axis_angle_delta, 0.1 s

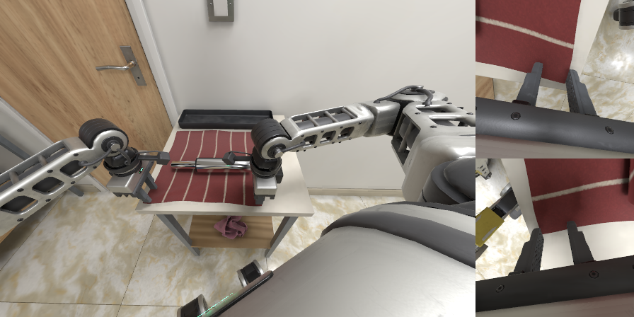R 284 -198 31, 0 0 -100, 88 -47 0, 33. L 439 81 30, 0 0 -100, -86 50 0, 33. Base. Head -28 48. Camera 110 -37 441, 59 -31 -74, -47 -88 0

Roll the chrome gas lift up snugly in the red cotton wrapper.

right position: -0.1 0.0 -0.1; rotation: 0.60 0.52 0.61 0.1
left position: 0.0 0.0 0.0; rotation: -0.57 -0.70 -0.42 0.1
base: 0.0 0.0 0.0
